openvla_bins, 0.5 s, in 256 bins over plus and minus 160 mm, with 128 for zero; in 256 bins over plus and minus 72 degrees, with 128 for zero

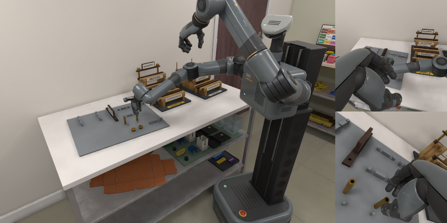R -196 5 1365, 1 85 52, -35 -49 80, 23, tips 17 27 124, 25 66 124, 6 66 125, -14 67 121. L 115 -284 940, 32 53 78, 90 9 -43, 29, tips 17 -24 123, 26 -70 125, 6 -70 124, -15 -70 121. Base. Camera 728, -3 -88 -48

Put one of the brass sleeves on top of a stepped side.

129 140 134 128 128 128 61 128 128 128 128 128 128 128 128 128 128 128 128 128 128 128 128 128 128 77 128 128 128 128 128 128 128 128 128 128 128 128 128 128 128
